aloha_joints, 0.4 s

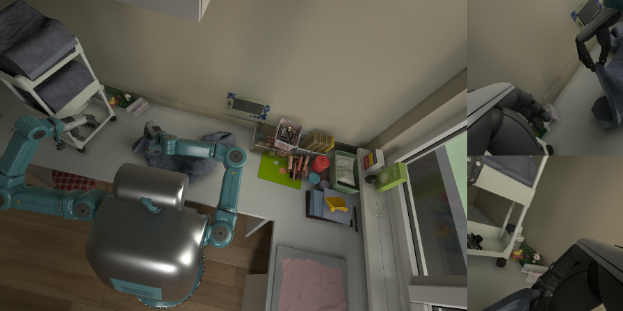R joints 114 4 -90 101 44 -52 88, 521 200 936, 9 48 -87, 80 48 35, 1, tips 13 33 125, 22 49 125, 7 49 127. L joints 149 102 -87 125 103 -83 8, 420 399 1016, 16 -6 -99, -93 33 -17, 54, tips 15 -12 124, 21 -81 125, 4 -82 125. Torso joints 132. Camera -25 -189 1928, 48 -4 -88, 19 -97 15
[2.598, 1.777, -1.524, 2.179, 1.798, -1.448, 0.141, 0.56, 0.015, -0.012, 0.124, 0.021, -0.081, 0.125, 0.004, -0.082, 0.125, 1.994, 0.078, -1.564, 1.760, 0.764, -0.910, 1.542, 0.01, 0.013, 0.033, 0.125, 0.022, 0.049, 0.125, 0.007, 0.049, 0.127, 0.132]

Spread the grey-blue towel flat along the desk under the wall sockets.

[2.599, 1.776, -1.524, 2.178, 1.799, -1.448, 0.141, 0.56, 0.015, -0.012, 0.124, 0.021, -0.081, 0.125, 0.005, -0.082, 0.125, 1.831, -0.047, -1.618, 1.515, 0.662, -0.789, 1.545, 0.00, 0.019, 0.065, 0.112, 0.018, 0.028, 0.115, 0.005, 0.037, 0.120, 0.132]
